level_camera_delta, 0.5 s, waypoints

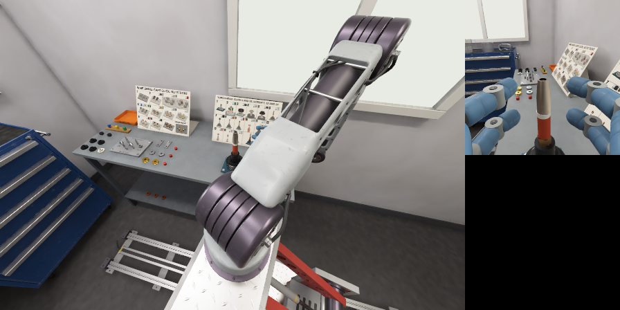R 109 448 548, -93 -1 38, 38 0 93, 49, tips 19 -32 146, 18 33 146, -18 33 146, -18 -33 146. Base. Camera 1518, 0 72 69, 100 0 0

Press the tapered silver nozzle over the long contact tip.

done
